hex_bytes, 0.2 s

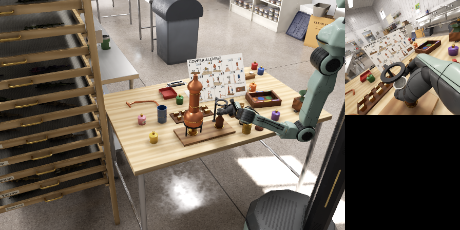R 298 1000 1565, -68 54 50, 60 1 80, 26, tips 19 24 149, 20 86 150, 8 53 78, -13 51 69. Base. Camera 1133, 0 55 83, 100 -1 0

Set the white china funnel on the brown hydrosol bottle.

7F47FD7F4800800800E798077D98007F482E802800800800800800800800800800
